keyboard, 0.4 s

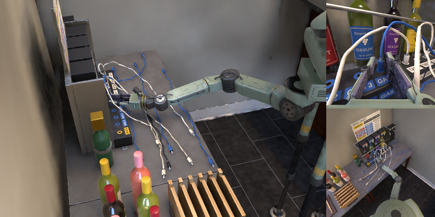R -280 1057 1407, -98 4 17, 17 -2 99, 27. Base. Camera 1924, -2 62 78, 100 3 0

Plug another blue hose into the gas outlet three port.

> d42 r24 s6 e2 l2
